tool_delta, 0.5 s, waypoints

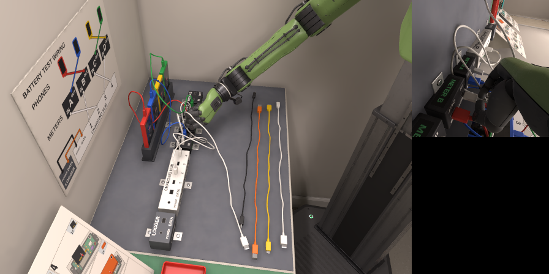R -71 760 791, -89 44 6, -8 -3 -100, 0, tips 17 35 107, 19 53 108, 7 43 64, -10 42 57. Base. Camera 824, 0 73 69, 100 0 0

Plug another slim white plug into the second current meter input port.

R506499499500500500500t502511494i502491495m500501499r500501499 B500500500
